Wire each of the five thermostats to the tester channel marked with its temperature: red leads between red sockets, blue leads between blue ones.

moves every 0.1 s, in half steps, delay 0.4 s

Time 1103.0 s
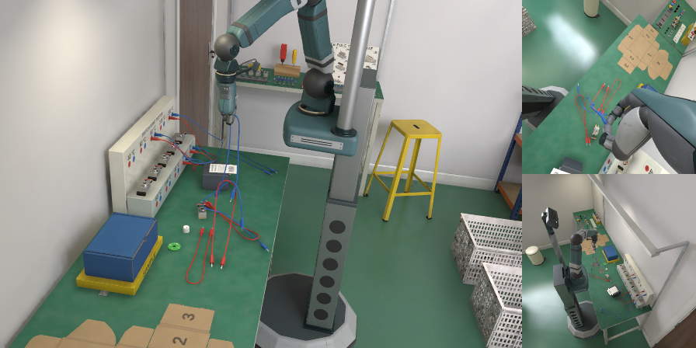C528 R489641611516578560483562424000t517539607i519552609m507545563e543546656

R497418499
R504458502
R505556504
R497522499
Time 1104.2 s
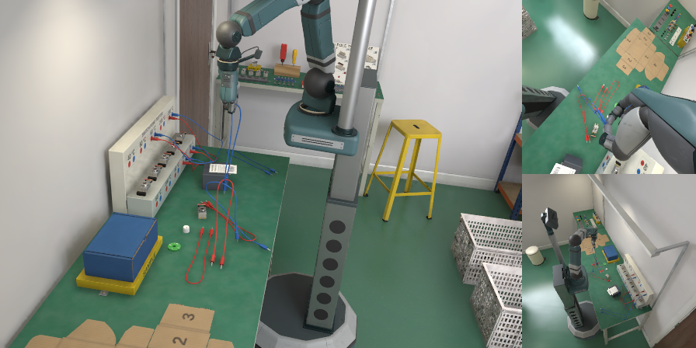C528 R490632612515579560483562423000t517539607i519552609m507545563e545545658

hold
hold
hold
hold
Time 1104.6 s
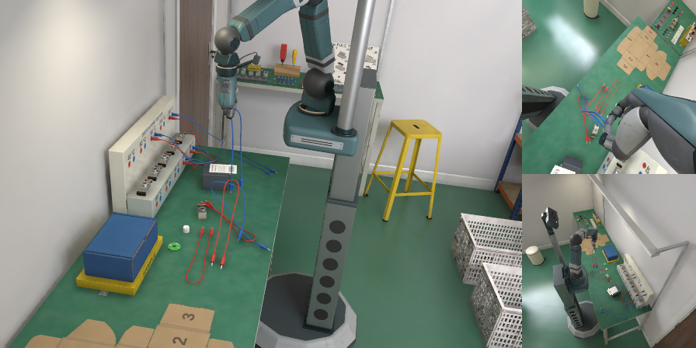C528 R489636611515578560483562423000t517539607i519552609m507545563e544545657

hold
R500500500
hold
hold
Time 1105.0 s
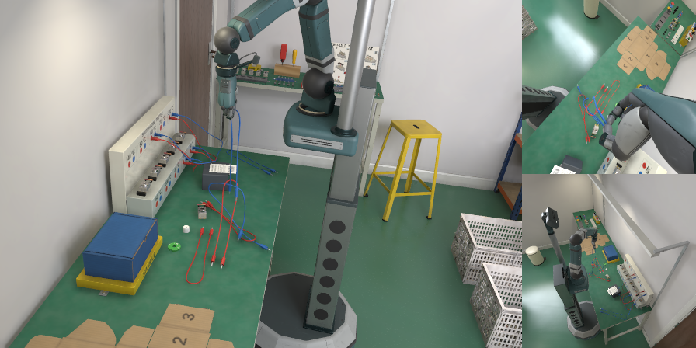C528 R489637611515578560483562423000t517539607i519552609m507545563e544545657

hold
hold
hold
hold
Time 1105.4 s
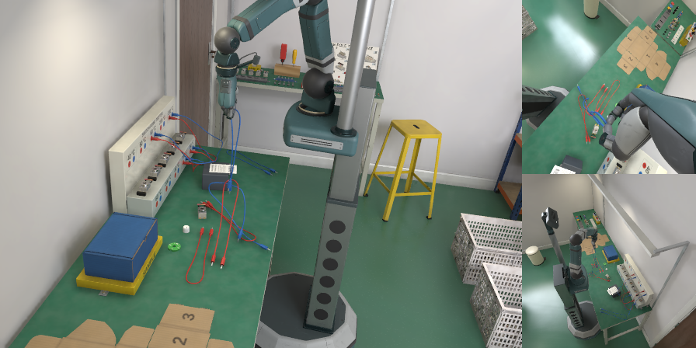C528 R489637611515578560483562424000t517539607i519552609m507545563e544545657

hold
hold
hold
hold
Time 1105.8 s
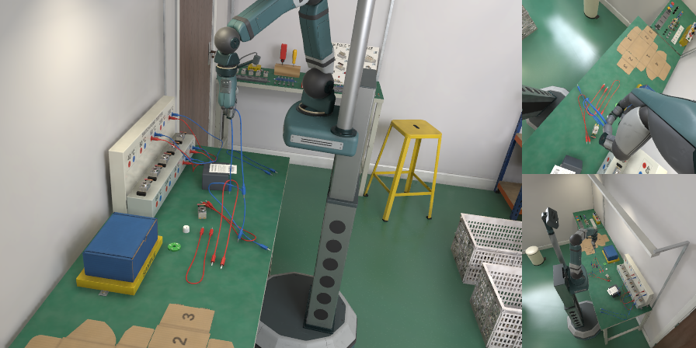C528 R489637611515578560483562423000t517539607i519552609m507545563e544545657

hold
hold
hold
hold
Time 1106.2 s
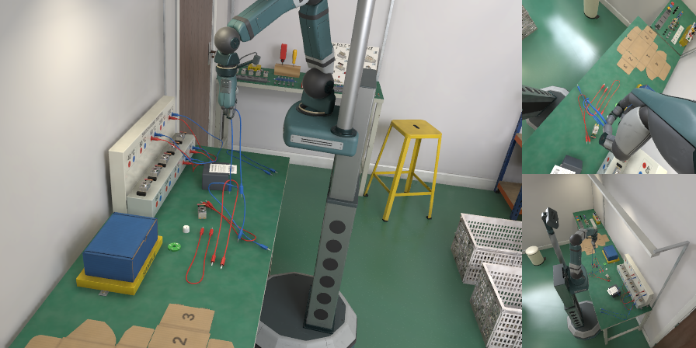C528 R489637611515578560483562423000t517539607i519552609m507545563e544545657

hold
hold
hold
hold
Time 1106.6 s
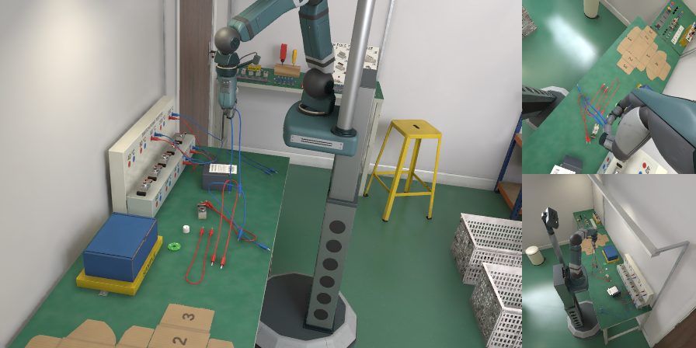C528 R489637611515578560483562423000t517539607i519552609m507545563e544545657

hold
hold
hold
hold
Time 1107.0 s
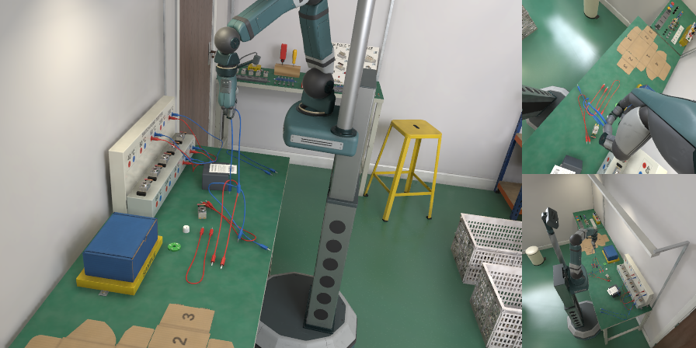C528 R489637611515578560483562423000t517539607i519552609m507545563e544545657

hold
hold
hold
hold
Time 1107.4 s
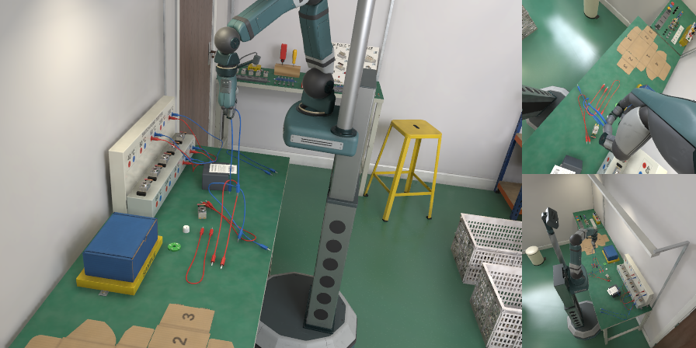C528 R489637611515578560483562423000t517539607i519552609m507545563e544545657

hold
R500542493500498500500
R499568484500496500500
R500496477502494499500
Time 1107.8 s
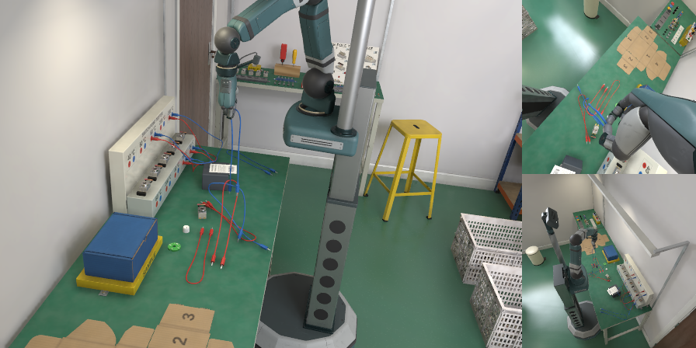C528 R489637611515578560483562423000t517539607i519552609m507545563e544545657

R499412472500494500500
R502466473498494501500
R503568475500494500500
R495528470
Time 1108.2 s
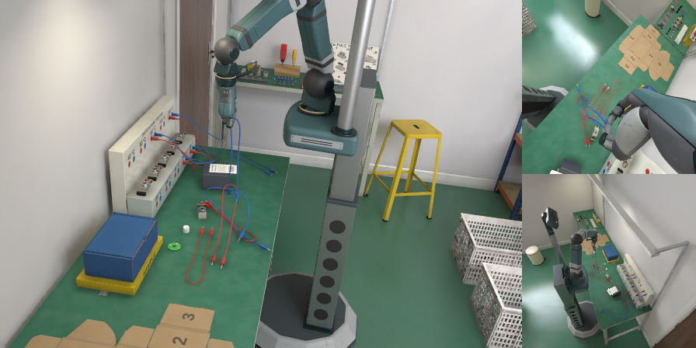C528 R489645609515578561485563423000t517539607i519552609m507545563e542546654

R494426468500496500500
R503428479498496501500
R508502490500496500500
R497536492
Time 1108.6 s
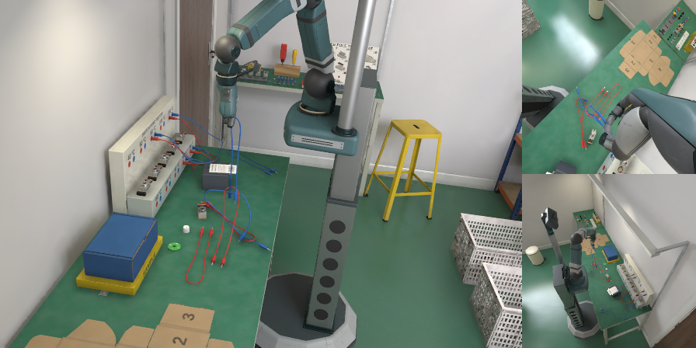C528 R489643603512578562489563423000t517539607i519552609m507545563e541547652

R492522491
R500504500
hold
hold
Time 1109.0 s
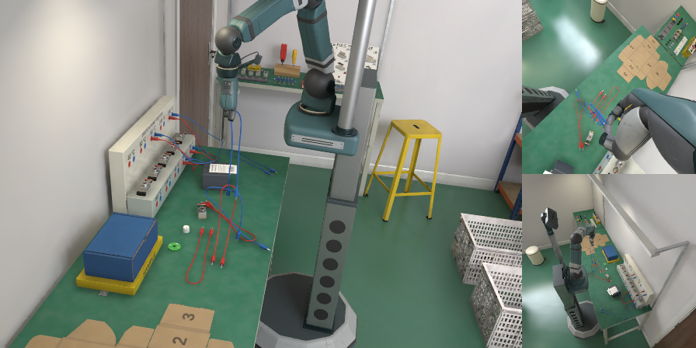C528 R489635599510578562490563423000t517539607i519552609m507545563e541547650

hold
hold
hold
hold
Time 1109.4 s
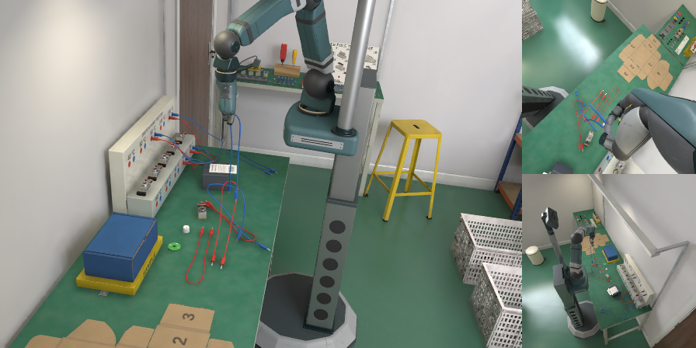C528 R489636599510578562490563423000t517539607i519552609m507545563e540548650

hold
hold
hold
R500524514498502501500
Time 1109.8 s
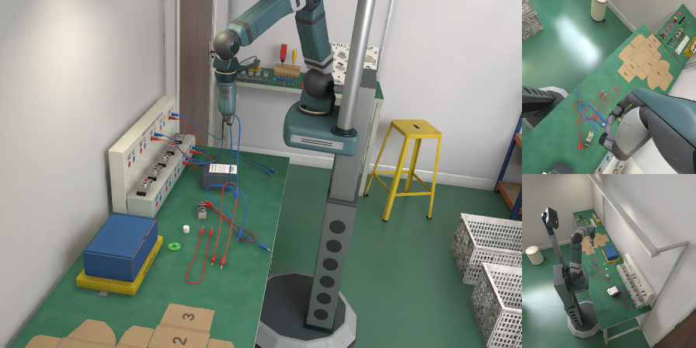C528 R489636599511578562490563423000t517539607i519552609m507545563e540548650

R501552528497504502500
R500568535497506502500
R502570537497506502500
R502572537498506504500
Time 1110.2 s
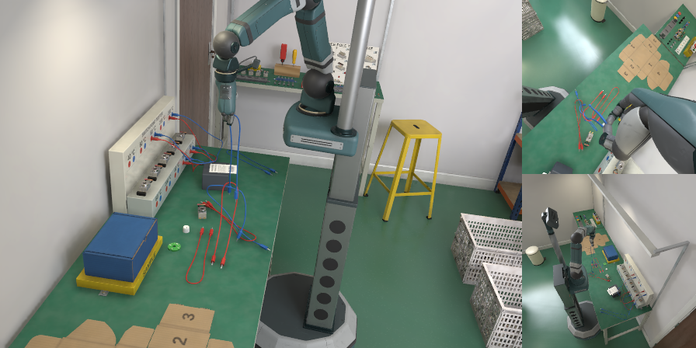C528 R489637599511578562490563423000t517539607i519552609m507545563e540548650

R502572537496506505500
R502572534494502506500
R501574532494498509500
R502574529492496510500
